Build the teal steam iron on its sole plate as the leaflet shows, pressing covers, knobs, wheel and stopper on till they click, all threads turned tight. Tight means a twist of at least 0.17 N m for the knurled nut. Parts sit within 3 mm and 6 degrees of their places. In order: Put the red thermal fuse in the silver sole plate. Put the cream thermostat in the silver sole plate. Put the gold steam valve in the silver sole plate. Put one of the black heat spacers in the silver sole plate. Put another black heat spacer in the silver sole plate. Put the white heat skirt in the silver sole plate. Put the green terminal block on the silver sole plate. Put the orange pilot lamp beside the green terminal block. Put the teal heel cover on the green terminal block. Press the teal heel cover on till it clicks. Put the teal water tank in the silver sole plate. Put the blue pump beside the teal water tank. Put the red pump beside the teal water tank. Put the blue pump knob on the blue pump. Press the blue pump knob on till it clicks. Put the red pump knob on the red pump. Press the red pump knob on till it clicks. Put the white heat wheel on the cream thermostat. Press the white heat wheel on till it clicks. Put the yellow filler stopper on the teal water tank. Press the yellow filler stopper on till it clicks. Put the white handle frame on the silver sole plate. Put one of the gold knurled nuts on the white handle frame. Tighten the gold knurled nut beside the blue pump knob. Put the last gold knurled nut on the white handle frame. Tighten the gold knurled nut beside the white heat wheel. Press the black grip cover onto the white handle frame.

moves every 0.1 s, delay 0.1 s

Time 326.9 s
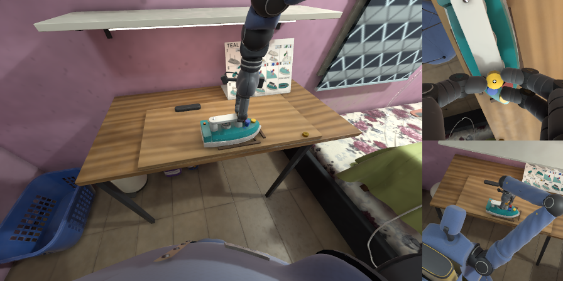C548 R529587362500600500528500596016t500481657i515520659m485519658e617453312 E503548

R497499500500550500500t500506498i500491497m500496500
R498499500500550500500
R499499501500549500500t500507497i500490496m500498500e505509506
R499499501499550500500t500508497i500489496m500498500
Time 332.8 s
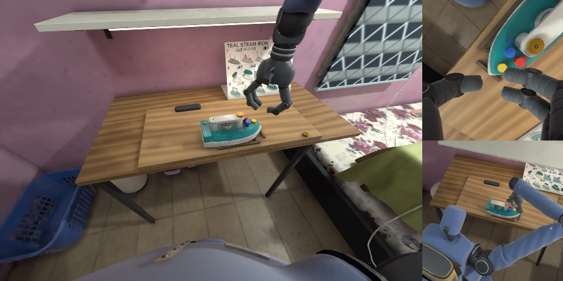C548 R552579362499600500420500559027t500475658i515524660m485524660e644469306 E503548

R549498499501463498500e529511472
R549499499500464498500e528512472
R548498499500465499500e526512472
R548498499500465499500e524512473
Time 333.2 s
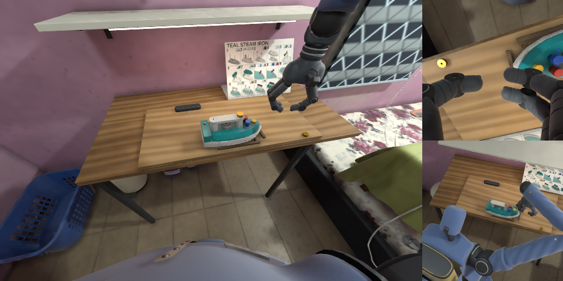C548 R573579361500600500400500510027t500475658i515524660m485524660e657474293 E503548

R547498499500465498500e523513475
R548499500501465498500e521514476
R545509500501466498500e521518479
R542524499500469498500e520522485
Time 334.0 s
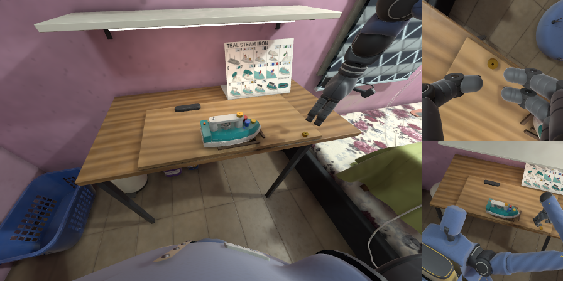C548 R606596361500600499427499432027t500475658i515524660m485524660e674491280 E503548

R499515498
R499505498e504510501
hold
hold
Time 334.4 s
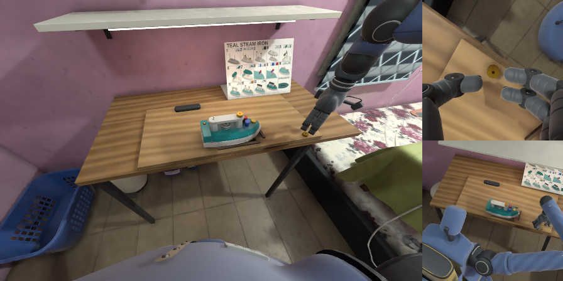C548 R606602361501600499426500432027t500475658i515524660m485524660e675494281 E503548

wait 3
R499498500
hold
hold
R498500499
R499507500
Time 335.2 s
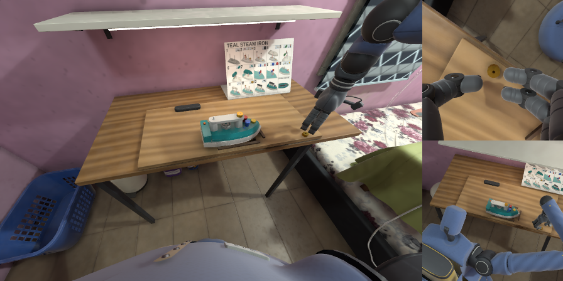C548 R606602361501600499426500432027t500475658i515524660m485524660e675494281 E503548

R499514500
R500519500
R500520500500500499500
R499517499
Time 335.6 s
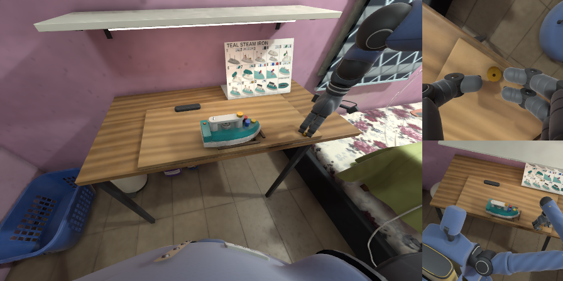C548 R606608361501600499426500432027t500475658i515524660m485524660e675497283 E503548

R498513499
R499506499
hold
hold
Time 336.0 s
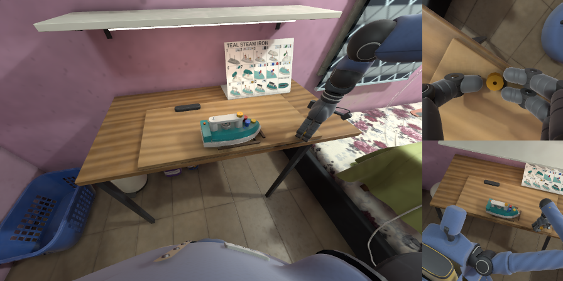C548 R606614361502600499426501432027t500475658i515524660m485524660e676499285 E503548

Rt500504500i500496500m500496500
Rt500505500i500495500m500495500
Ri500495500
Rt500503500i500495500m500495500
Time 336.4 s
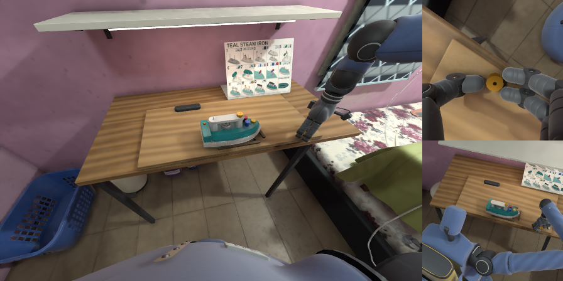C548 R606614361501600499426501432020t500478658i515521660m485520660e676499285 E503548

Rt500503500i500495500m500495500
Ri500495500m500495500
Rt500499500i500499500m500500499
Rt500501499i500499499m500500499
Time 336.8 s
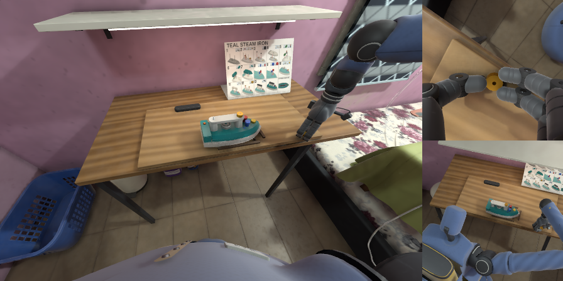C548 R606614361501600499426501432014t500480659i515517661m485516660e676499285 E503548

Rt500503498i500498498m500498499
Rm500498499
Ri500497499m500497500
R499497499t500503499
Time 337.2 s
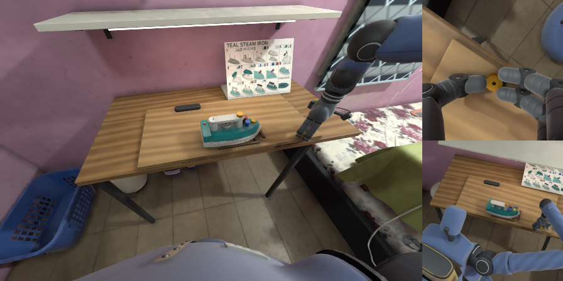C548 R606614361501600499426501432014t500480658i515517660m485516660e676499285 E503548

R499494499e501498497
R499489499i500496498m500497499e500496496
R499485500t500503499e500495496
R499488500
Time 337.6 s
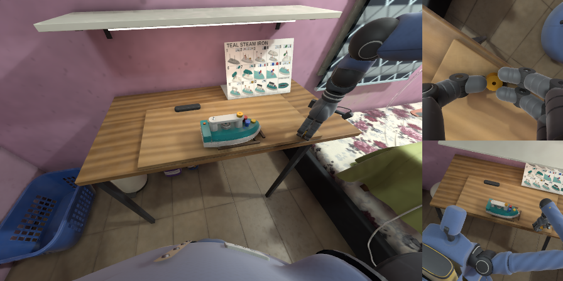C548 R606611361501600499426500432013t500481658i515516660m485516660e675497284 E503548

hold
hold
hold
R499486499
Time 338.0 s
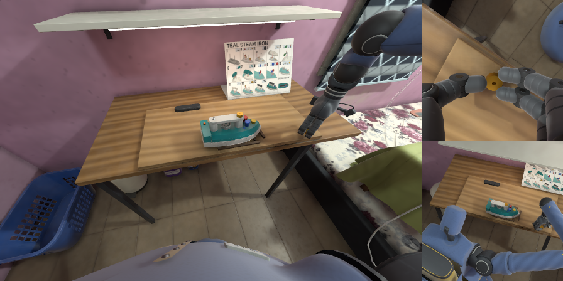C548 R606610361501600499426501432013t500480658i515516660m485516660e675497284 E503548

R498471499
R496455499500499500500m500497498e496484490
R491447499500496500500t500504499e492477491
R475453498500487499500t500504498e485472501
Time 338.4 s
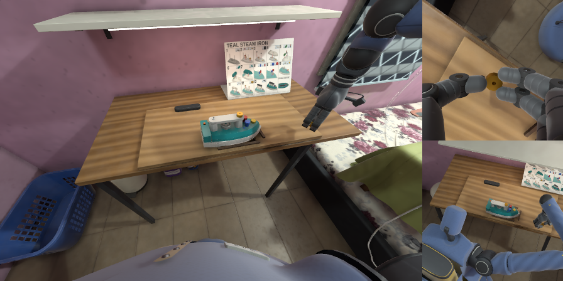C548 R605593361501600500428501431013t500481658i515516660m485516660e673490280 E503548

R458466498499479499500i500495498m500496498e478471514
R446481498499472499500e473474524
R440491497499469500500e471477528
R438495496499467500500e468478530
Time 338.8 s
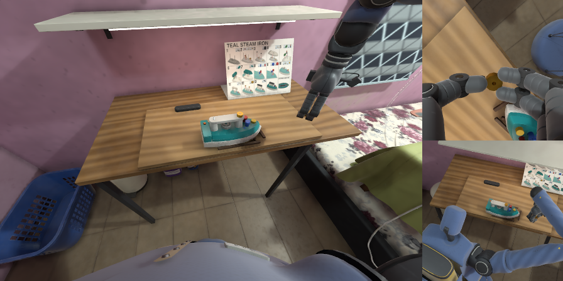C548 R584584361503600500458501409013t500481658i515516661m485516660e662477289 E503548

R437495496499467500500e466479531
R437495496499467501500e464481531
R437495496499467501500e462482530
R438495496499467501500e460484529
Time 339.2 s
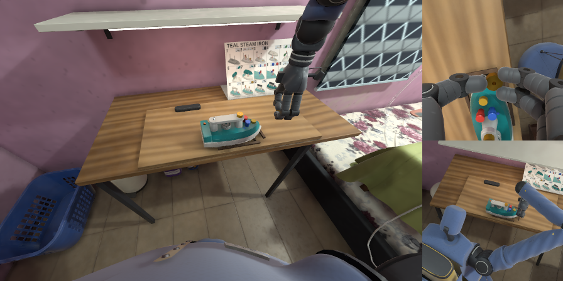C548 R558582360504600499505499400013t500481658i515516661m485516660e644467302 E503548

R437495496499467501500e458485528
R437495496498467501500e456486528
R437496496498467501500e454487527
R437495497499467501500e453488524
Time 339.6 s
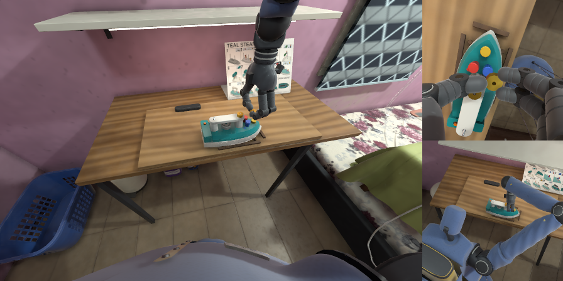C548 R533581358504600498551496414013t500481658i515516661m485516660e624459314 E503548

R437495497499467502500e453490522
R441496497499469502500e455492520
R449499497499473501500e459495517
R463504498499481501500e471500514
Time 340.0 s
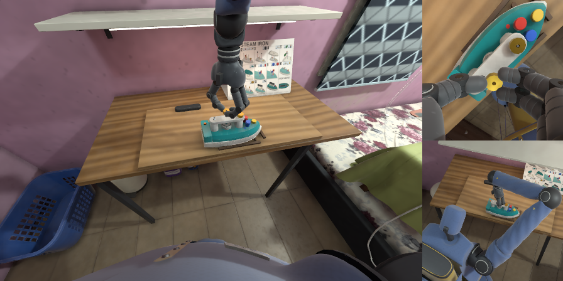C548 R509579358505600498583495445013t500481658i515516661m485516660e603454322 E503548

R478507498500488501500
R490504499
R497501499500499501500
hold
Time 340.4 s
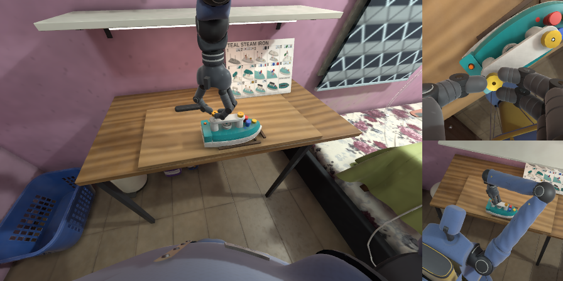C548 R503581357504600498589495454013t500481658i515516661m485516660e598454325 E503548

R499499499500500501500
hold
R499499499500497500500
R499499499500482500500
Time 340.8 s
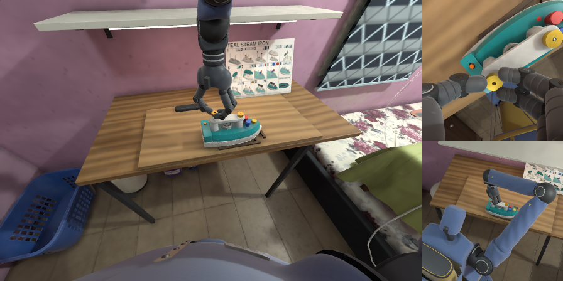C548 R503582357503600498589496455013t500481658i515516661m485516660e599454325 E503548

R499499499500465501500e498494495
R499499499501456501500
R499499499501453501500
R499500498501453500500e499494493
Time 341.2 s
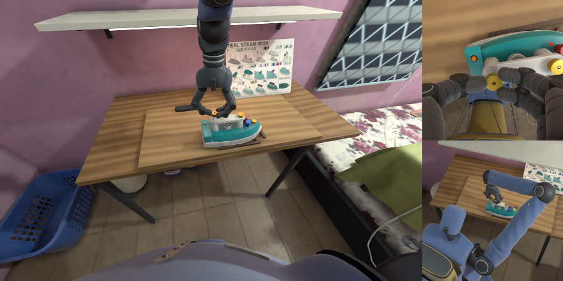C548 R503582357503600500600497503013t500481658i515516661m485516660e598452323 E503548

R499500499501453500500
R499499499501452500500e498492492
R499499499501453500500
R499499498501453500500
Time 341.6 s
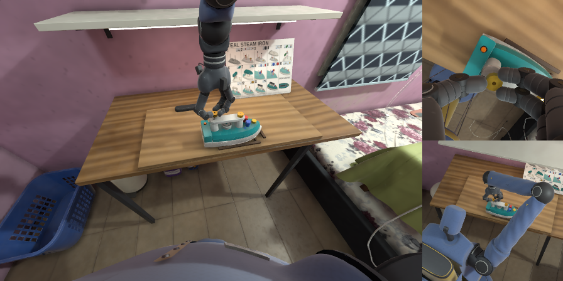C548 R503582358502600502568497573013t500481658i515516661m485516660e596448319 E503548

R499499498501454499500e498493492
R499501499501461499500
R499503499501470499500
R499502499501483500500
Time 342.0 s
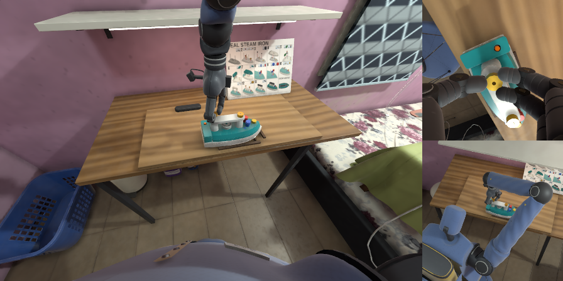C548 R503583357501600504522496597013t500481658i515516661m485516660e595446317 E503548

hold
hold
R499499499500500500500t500503500i500495497
hold
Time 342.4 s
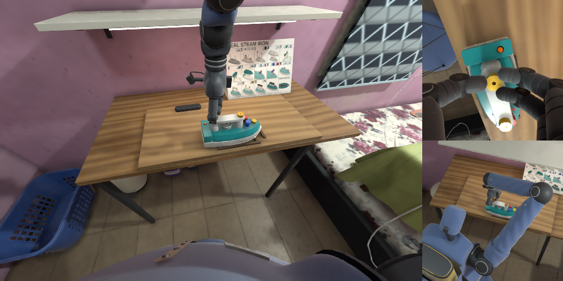C548 R503583357500600504512496599013t500481658i515516661m485516660e596446317 E503548

hold
hold
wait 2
R499499498
hold
